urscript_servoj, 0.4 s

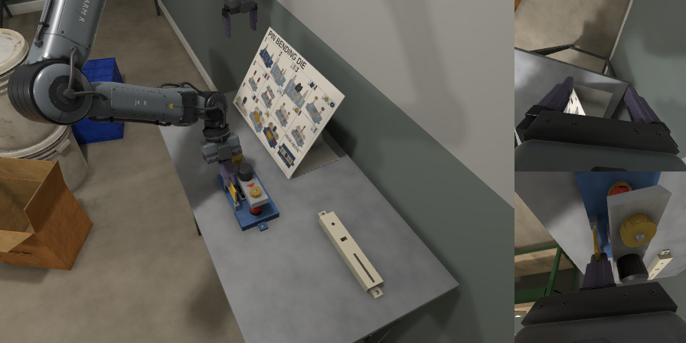R joints -29 57 -36 119 14 -74 111, 216 -388 100, 20 -41 -89, 90 43 0, 4. L joints -37 -2 -2 138 -11 -102 -46, 220 220 213, 0 0 -100, 84 54 0, 94. Torso joints 667. Base. Camera 308 -966 818, -2 65 -76, 100 2 -1
servoj([-0.5025, 0.9983, -0.6293, 2.0691, 0.2452, -1.2871, 1.9425]) # right
rq_move(244) # right
servoj([-0.6452, -0.0272, -0.0303, 2.4136, -0.1853, -1.7733, -0.8065]) # left
rq_move(0) # left
set_torso([0.667])
set_base([0.000, 0.000, 0.0000])

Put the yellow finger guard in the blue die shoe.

servoj([-0.4814, 0.9907, -0.6560, 2.0439, 0.2570, -1.2760, 1.9390]) # right
rq_move(255) # right
set_base([0.000, 0.000, -0.0001])
